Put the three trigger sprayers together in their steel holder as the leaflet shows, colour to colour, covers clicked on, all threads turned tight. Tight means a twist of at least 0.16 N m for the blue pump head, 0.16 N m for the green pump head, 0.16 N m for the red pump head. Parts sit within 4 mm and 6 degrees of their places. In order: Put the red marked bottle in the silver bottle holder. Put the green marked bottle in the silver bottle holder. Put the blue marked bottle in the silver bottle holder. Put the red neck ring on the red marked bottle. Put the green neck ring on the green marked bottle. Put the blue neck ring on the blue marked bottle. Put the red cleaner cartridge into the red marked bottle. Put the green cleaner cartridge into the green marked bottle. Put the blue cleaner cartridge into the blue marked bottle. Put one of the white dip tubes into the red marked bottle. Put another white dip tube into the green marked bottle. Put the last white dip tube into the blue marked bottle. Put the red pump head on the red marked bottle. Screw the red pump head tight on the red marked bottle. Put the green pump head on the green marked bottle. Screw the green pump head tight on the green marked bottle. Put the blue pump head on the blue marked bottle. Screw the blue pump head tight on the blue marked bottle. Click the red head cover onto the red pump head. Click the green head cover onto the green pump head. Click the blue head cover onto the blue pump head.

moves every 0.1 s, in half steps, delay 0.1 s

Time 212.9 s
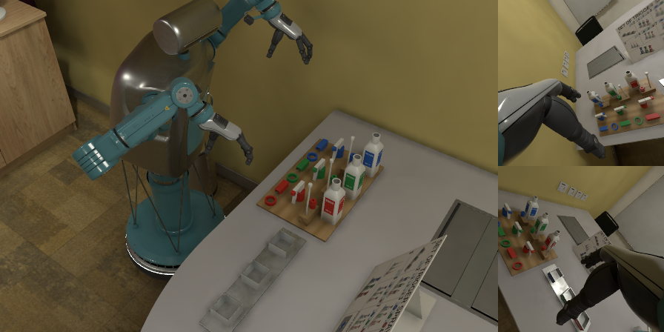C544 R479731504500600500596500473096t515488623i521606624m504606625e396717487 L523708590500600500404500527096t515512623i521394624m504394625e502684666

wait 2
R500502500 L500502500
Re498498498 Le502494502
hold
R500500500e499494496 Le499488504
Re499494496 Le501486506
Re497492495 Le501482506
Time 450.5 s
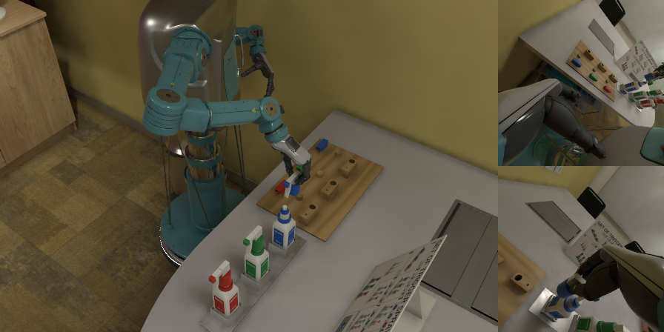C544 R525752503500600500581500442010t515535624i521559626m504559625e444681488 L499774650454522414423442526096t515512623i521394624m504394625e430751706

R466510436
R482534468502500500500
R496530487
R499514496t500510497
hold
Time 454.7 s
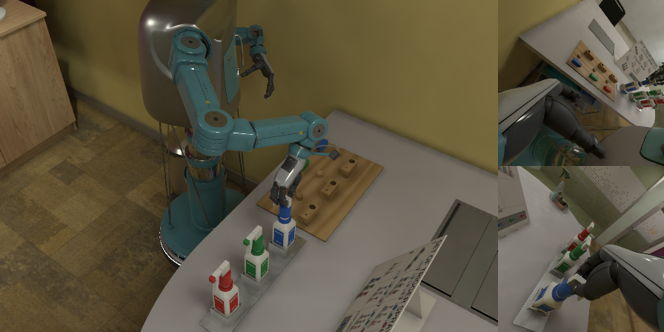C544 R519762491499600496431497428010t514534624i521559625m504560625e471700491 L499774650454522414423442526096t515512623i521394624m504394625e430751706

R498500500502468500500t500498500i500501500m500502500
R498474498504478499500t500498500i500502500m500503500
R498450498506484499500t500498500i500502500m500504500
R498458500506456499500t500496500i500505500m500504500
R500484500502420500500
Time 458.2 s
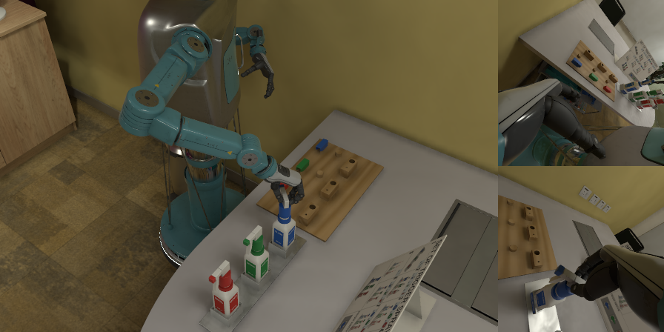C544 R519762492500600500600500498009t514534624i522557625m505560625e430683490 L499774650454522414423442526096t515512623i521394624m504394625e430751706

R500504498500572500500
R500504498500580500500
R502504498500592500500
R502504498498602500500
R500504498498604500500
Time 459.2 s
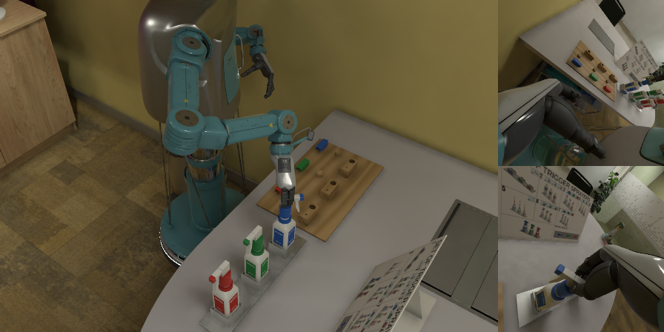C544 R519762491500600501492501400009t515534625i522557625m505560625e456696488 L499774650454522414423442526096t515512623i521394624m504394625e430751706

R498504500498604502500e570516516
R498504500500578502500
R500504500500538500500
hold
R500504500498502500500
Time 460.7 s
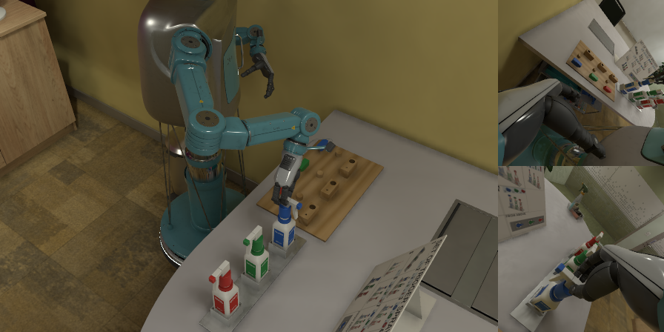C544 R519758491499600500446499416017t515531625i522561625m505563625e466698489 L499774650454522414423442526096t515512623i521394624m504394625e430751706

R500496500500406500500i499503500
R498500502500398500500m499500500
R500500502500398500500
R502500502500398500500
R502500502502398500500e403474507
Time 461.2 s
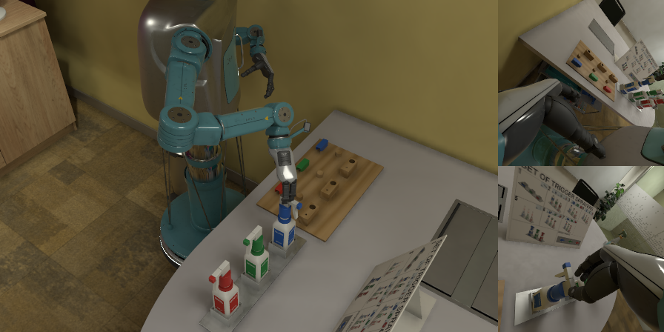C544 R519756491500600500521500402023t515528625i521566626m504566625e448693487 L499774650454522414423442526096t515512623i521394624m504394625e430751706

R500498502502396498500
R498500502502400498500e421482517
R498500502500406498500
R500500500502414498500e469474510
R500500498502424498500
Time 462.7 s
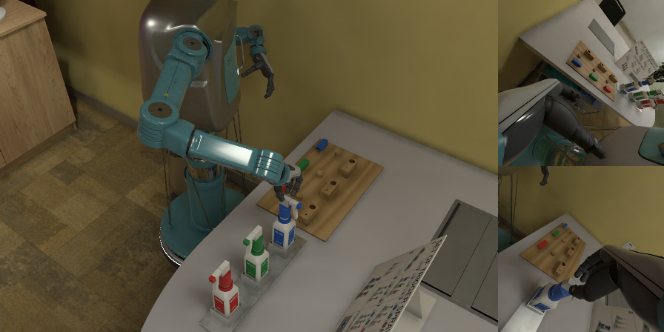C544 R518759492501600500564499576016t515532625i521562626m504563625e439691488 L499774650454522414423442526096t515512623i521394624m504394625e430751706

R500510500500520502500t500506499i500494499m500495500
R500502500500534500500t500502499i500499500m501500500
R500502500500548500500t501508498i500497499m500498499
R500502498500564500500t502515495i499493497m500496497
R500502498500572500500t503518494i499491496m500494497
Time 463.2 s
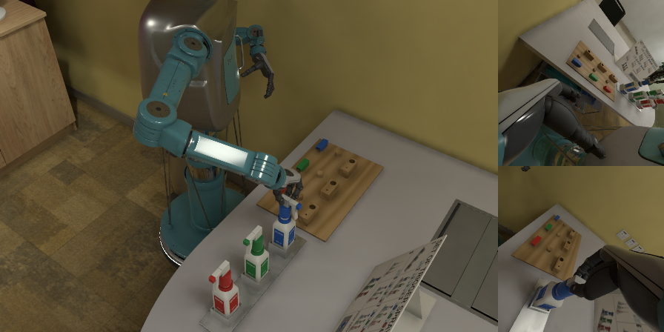C544 R518762492500600500580500560011t514534625i521558625m504561626e436689488 L499774650454522414423442526096t515512623i521394624m504394625e430751706

R500502500500570500500
R502502500500564500500
R502502500500560500500
R500502502500558500500
R500502500500562500500e490514500
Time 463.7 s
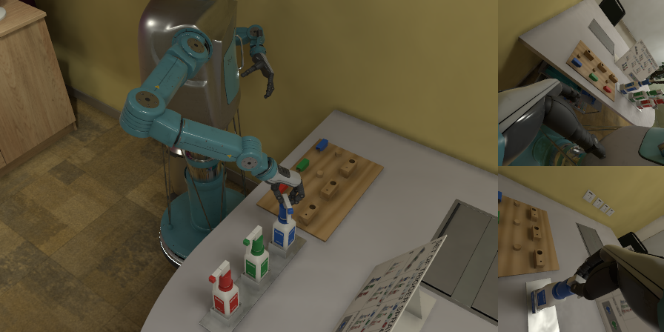C544 R519762492499600500600501504010t515535624i521558625m504561625e430684490 L499774650454522414423442526096t515512623i521394624m504394625e430751706

R500502498500568498500e494534499
R503502496500576498500
R503502496500588500500
R503502496500598500500
R503502496500602500500
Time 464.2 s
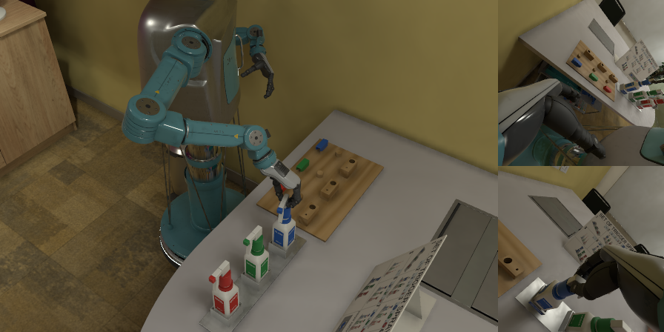C544 R519762492500600500582500442010t515535624i521558625m504561625e432689489 L499774650454522414423442526096t515512623i521394624m504394625e430751706

R501502496500604502500
R501502496500604502500
R498502498500604502500
R498502500500604502500
R498502500499604504500e589518514
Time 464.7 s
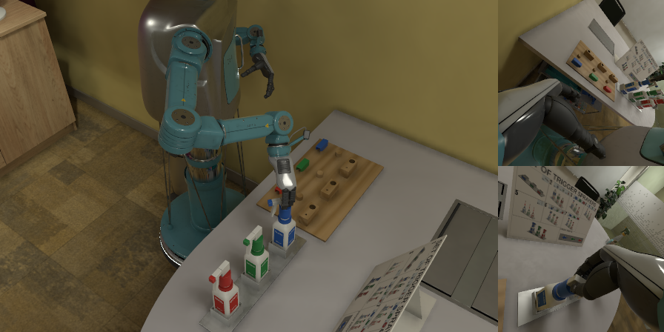C544 R519762491501600500502500400010t515535624i521558625m504561625e453696487 L499774650454522414423442526096t515512623i521394624m504394625e430751706

R498502500501604504500
R498502500502594502500
R498502502500558502500
hold
hold
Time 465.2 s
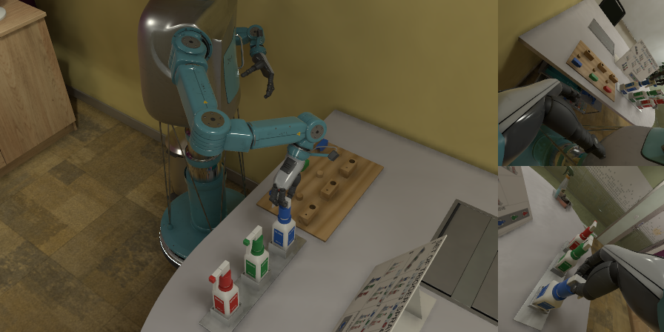C544 R519763491500600500429500430010t515535624i521558625m504561625e469700491 L499774650454522414423442526096t515512623i521394624m504394625e430751706

hold
R500502500500490500500t503512496i500493498m500496498
R500502500500478500500t501503499i500498499m500499499
R500502500500468500500t500499500i500501500m500501500
R500496500500466500500t499499500i500501500m500502500
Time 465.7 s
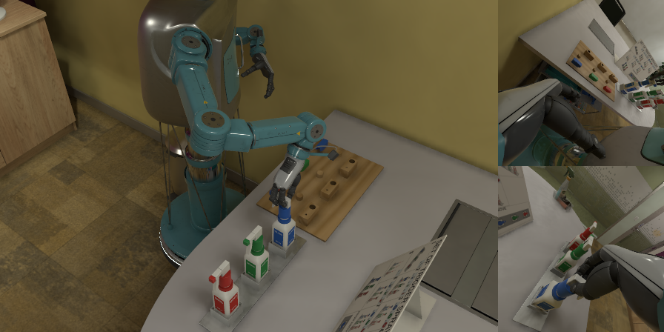C544 R519763491500600500433500426010t516535624i521559625m504561625e469700490 L499774650454522414423442526096t515512623i521394624m504394625e430751706

R500474500500478500500t499498500i500501500m500503501
R502454500500484500500t499498500i500502500m500503501
R502464500500456500500t500495500i500505500m500504500
R500486500500420500500i500504500m500502500
R498498500500402500500i500503500
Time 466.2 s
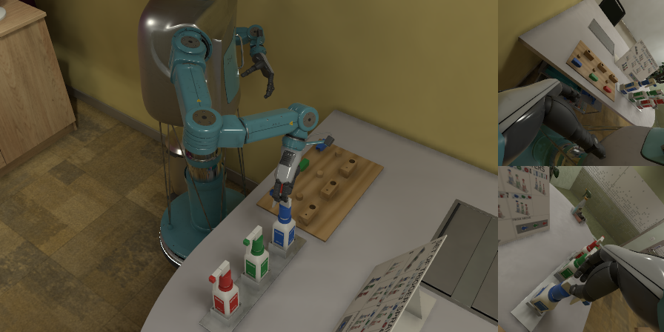C544 R519756491500600500457500410018t515531625i521563625m504565625e463697489 L499774650454522414423442526096t515512623i521394624m504394625e430751706

R500500502500398500500
R502500502500396500500
R502500502502396500500
R500500502502396500500e404476511
R498500502502398498500
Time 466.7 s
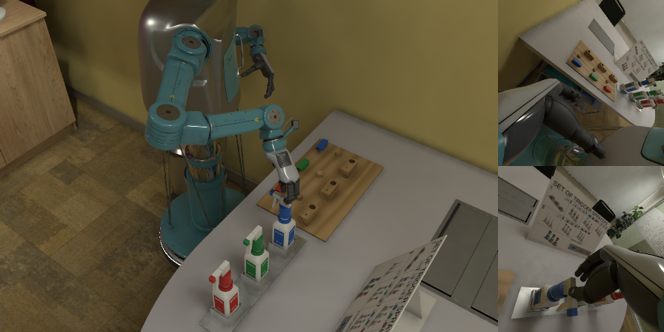C544 R519756492499600500547500412023t515528625i521566625m504566625e441691488 L499774650454522414423442526096t515512623i521394624m504394625e430751706

R498500502502402498500
R498498502502408498500
R500500500502418498500e482468507
R500498498501430496500
R501498496500438498500
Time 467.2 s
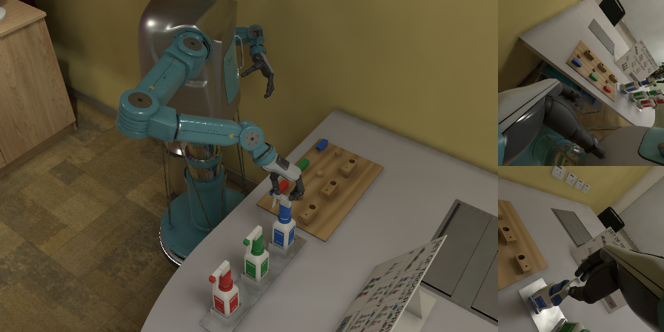C544 R518756493499600500598501479023t515528625i521566625m504566625e427684491 L499774650454522414423442526096t515512623i521394624m504394625e430751706

R501500496500438500500
R500502498500434500500
R500500500500430500500
R500498502502424498500
R500500502502410500500
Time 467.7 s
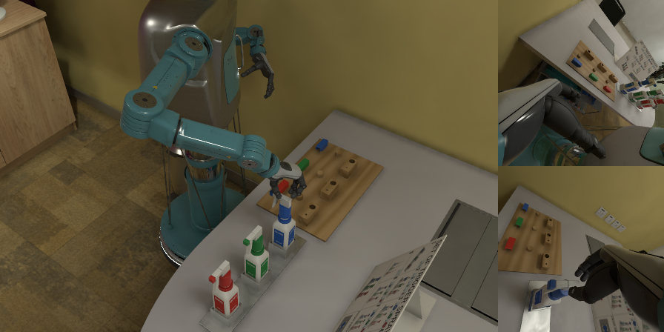C544 R518756492500600499593501538023t515528625i521566625m504566625e430685490 L499774650454522414423442526096t515512623i521394624m504394625e430751706

R500512502500418500500t500506500i500495500m500495500
R500536500500454500500
R500546500500490500500t500506500i500495500m500495500
R500528500500508500500t500505500i500495500m500495500
R500506500500522500500t500505500i500495500m500495500
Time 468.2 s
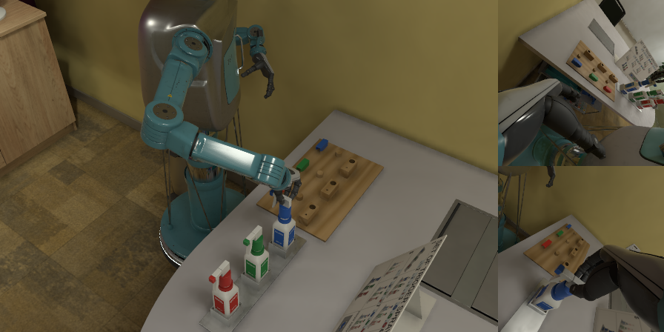C544 R518762492500600501562500578013t515533625i521561625m504561625e441691488 L499774650454522414423442526096t515512623i521394624m504394625e430751706

R498502500498536500500t500501500m500500499
R500502500498550500500t501508497i500497498m500497498
R500504500500564502500t502514495i500495497m501495497
R500504498500574500500t503519493i500492496m501493497
R500500500500570500500t503517494
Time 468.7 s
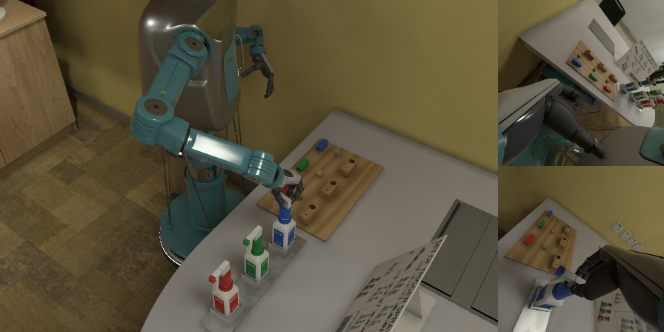C544 R518763492500600500587501550010t514534625i521558625m504561625e434688489 L499774650454522414423442526096t515512623i521394624m504394625e430751706

R500500500500560498500
R502500500500556498500
R502500502502556500500
R500502502502560500500e494512501
R500502498500566500500e494528499
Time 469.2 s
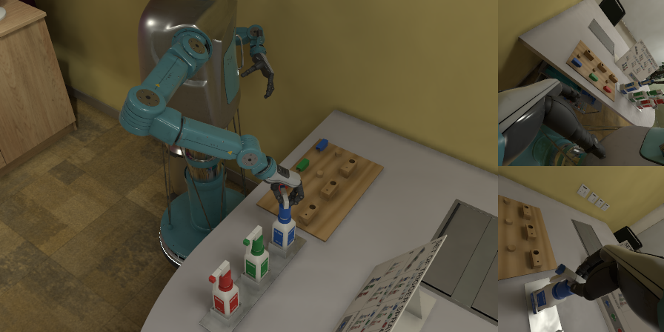C544 R518763492499600500600501496009t515535624i522558625m505560625e430682490 L499774650454522414423442526096t515512623i521394624m504394625e430751706

R502502498500570500500
R503502496500584500500
R503502496500596500500
R503502496498604500500
R502502498498604500500
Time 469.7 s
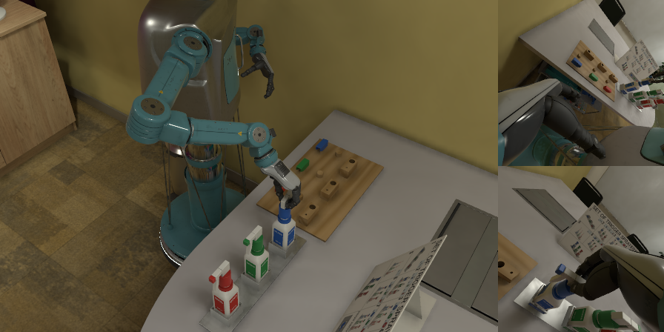C544 R519763492500600501573501432009t515535624i522558625m505560625e434689489 L499774650454522414423442526096t515512623i521394624m504394625e430751706

R500502498500604500500
R498502498500606502500e598530501
R498502498500606502500
R500502498500604502500t504516495m500493498e587514512
R498502500502604502500
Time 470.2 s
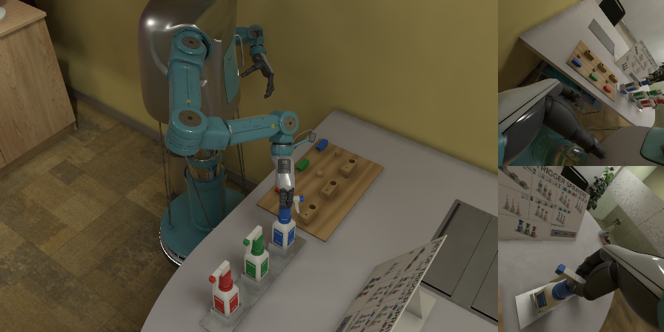C544 R519763491501600500487500401009t515535624i522558625m505560625e457697488 L499774650454522414423442526096t515512623i521394624m504394625e430751706

R498502500502600502500
R498502502502566502500
R500502502500526502500
hold
hold
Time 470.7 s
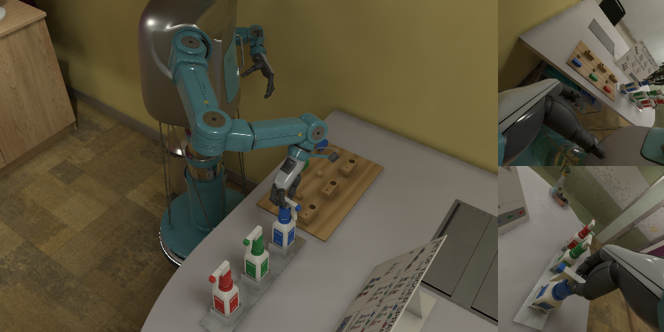C544 R518763491500600500428500431009t516535624i522558625m504559625e470700491 L499774650454522414423442526096t515512623i521394624m504394625e430751706

R500502498500488500500t502514496i499493498m500495498
R500502498500478500500t501505498i500497499m500498499
R500502500500470500500t500499500i500500499m500501500
R500498500500466500500t499499500i500501500m500502500
R500474500500476500500t499499500i500502500m500503500
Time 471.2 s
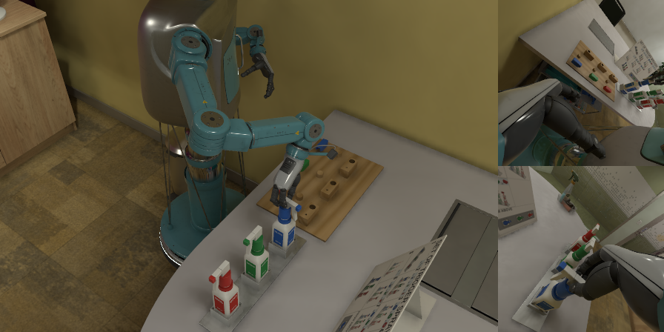C544 R519763491500600500438499422011t517533625i522559625m504559625e468699490 L499774650454522414423442526096t515512623i521394624m504394625e430751706

R502452500500484500500t499498500i500502500m500503500
R502462500500458498500t500495500i500505500m500505500
R500486500502422500500
R500500502500404500500t499497499
R500500502500400500500i499501500
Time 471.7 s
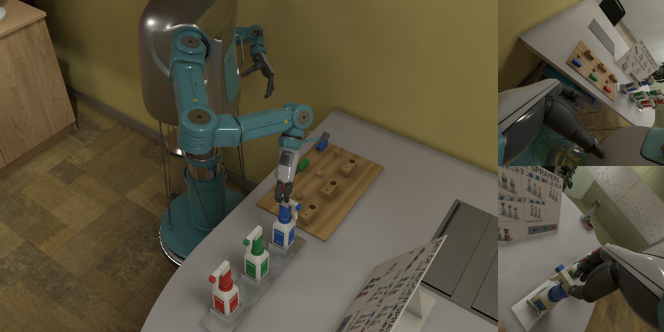C544 R519756491500600500473500404021t516529625i522565625m504565625e460696488 L499774650454522414423442526096t515512623i521394624m504394625e430751706

R500500502500400500500t499500500
R500500502500398500500
R500500502500398498500e404476509
R500500502502400498500
R500500502502402498500
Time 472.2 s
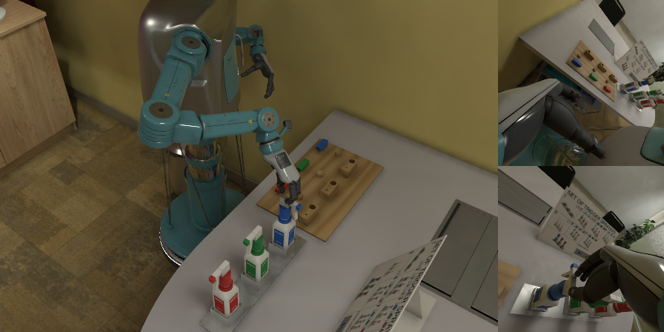C544 R519756492499600499561500421023t515528624i521565625m504566625e436690488 L499774650454522414423442526096t515512623i521394624m504394625e430751706

R498500502502404500500
R498498500502416498500e480470508
R500498498502430498500e502466502
R500500498500436498500
R500500498500436498500
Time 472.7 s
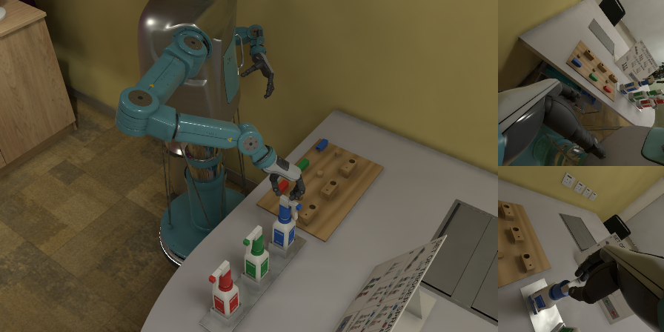C544 R518756492499600500599501489023t515528624i521565625m504566625e427683491 L499774650454522414423442526096t515512623i521394624m504394625e430750706

R501498496500436498500
R500500500500434500500
R500500502500424500500
R500500502500412500500
R500516500502428500500
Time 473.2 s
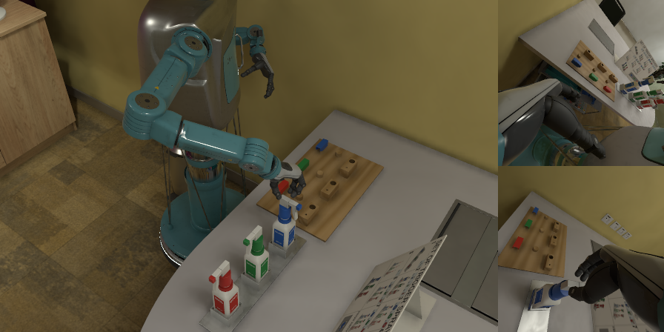C544 R518756492500600499588501548023t515528624i521565625m504566625e432686489 L499774650454522414423442526096t515512623i521394624m504394625e430751706

R502542500500464500500
R500544500500490500500
R498522500
hold
Rt500501500i500501500
